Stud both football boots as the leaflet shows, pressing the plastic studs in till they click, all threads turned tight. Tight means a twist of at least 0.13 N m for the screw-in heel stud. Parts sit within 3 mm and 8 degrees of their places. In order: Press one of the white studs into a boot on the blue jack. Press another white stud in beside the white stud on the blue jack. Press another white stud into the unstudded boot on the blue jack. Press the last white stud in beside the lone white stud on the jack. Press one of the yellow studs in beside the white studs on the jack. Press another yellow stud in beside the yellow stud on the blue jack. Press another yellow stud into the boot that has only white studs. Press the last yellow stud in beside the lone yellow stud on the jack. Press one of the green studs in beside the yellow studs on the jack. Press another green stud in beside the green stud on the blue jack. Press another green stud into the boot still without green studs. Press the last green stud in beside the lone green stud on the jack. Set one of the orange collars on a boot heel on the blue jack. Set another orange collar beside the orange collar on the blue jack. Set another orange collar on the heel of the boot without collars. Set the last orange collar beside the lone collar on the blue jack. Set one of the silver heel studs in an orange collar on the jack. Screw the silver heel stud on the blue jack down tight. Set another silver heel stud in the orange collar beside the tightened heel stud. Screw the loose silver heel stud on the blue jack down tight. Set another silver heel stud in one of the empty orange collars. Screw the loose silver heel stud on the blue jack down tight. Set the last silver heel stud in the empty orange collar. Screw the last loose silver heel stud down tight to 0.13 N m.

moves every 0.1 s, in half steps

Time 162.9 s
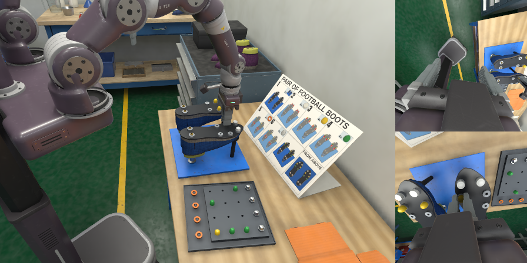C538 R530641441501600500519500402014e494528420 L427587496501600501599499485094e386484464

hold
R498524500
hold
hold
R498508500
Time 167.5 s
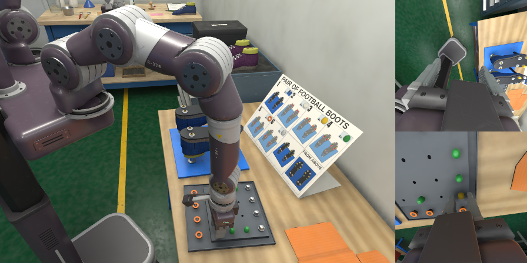C538 R519675351500600500519500402029e503548357 L428587496500600500599500485094e386484464

R498522502
R498514500
hold
hold
hold
R496498500500500500471
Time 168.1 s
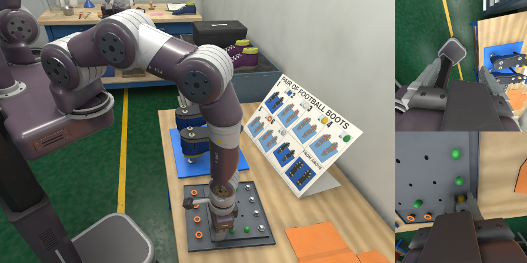C538 R519677351500600500519500402029e504552357 L428587496500600500599500485094e386484464

hold
hold
hold
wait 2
R498484500
R500466502
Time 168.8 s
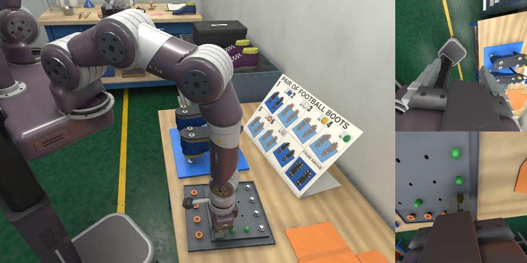C538 R518676351500600500519500402014e504551357 L428587496500600500599500485094e386484464

R501444514
R501426528
R506426555
R512434580
R514440594
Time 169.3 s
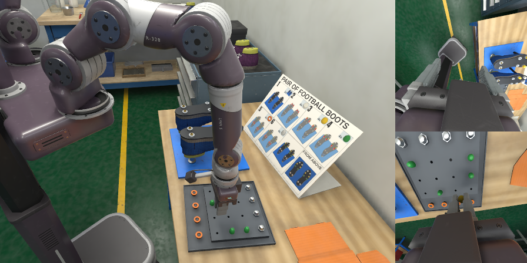C538 R521659362500600500519499402014e503534367 L428587496500600501599500485094e386484464

R514442596
R514444596
R514442596
R512442594
R512442596
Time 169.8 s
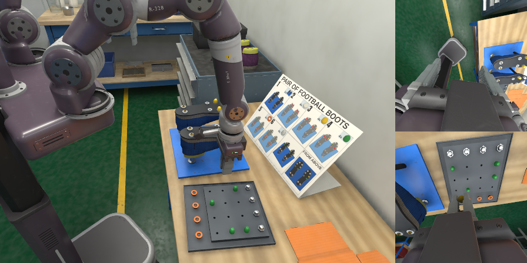C538 R525646384500600499519499402014e499522387 L428587496500600501599500485094e386484464

R512442596
R514444598
R516454602
R515470604
R514490600
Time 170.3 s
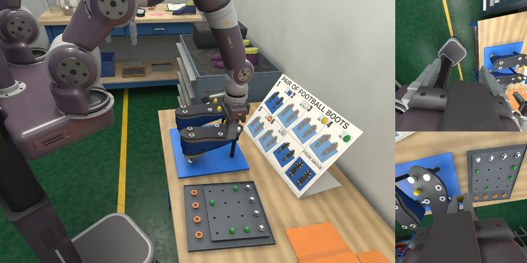C538 R530632413500600499519499402014e494516403 L428587496500600501599500485094e386484464

R513506588
R508518555
R503524524
R499516506
hold
